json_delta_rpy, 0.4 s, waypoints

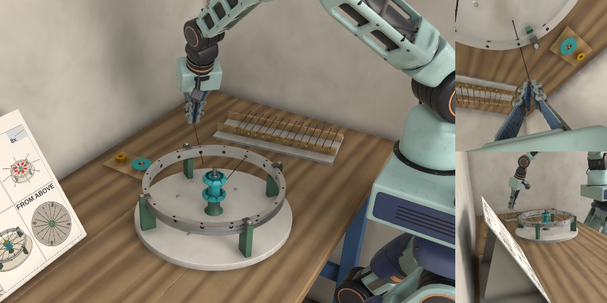R 608 -21 141, 29 -28 -92, 70 71 0, 5. Base. Camera -59 972 752, 42 -75 -51, -86 -51 3

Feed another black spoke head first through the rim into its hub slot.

{"arm": {"position": {"x": -44.7, "y": 45.6, "z": -19.1}, "rotation": {"roll": -8.3, "pitch": -7.6, "yaw": 0.4}, "grip": 0.00}}
